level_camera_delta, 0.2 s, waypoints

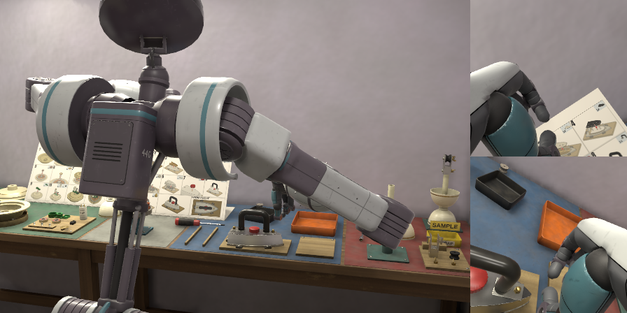R 169 563 1677, 0 100 0, 47 0 88, 5, tips 24 40 133, 27 77 136, 9 54 93. L -162 334 2026, 11 93 35, -29 37 -88, 5, tips 25 -40 134, 26 -77 136, 9 -54 92. Base. Camera 677, 0 20 98, 100 0 0

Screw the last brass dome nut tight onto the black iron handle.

R501499500500499500500t499500500i500500500m500500500 L500500500500500500499t500501500i500500500m500500499 B500500500
